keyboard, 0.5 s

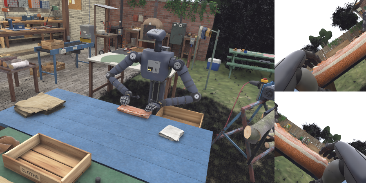R -39 816 1617, -13 57 -81, -9 -82 -57, 74, tips 15 2 125, 21 91 126, 4 91 125, -13 92 122, -27 92 108. L 159 816 1534, -50 58 -65, 35 82 46, 74, tips 15 -2 124, 21 -91 125, 4 -91 125, -12 -91 121, -27 -93 108. Base. Camera 1621, 3 38 93, 100 -9 0

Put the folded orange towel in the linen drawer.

R> a3 s6 L> a3 r1 s7
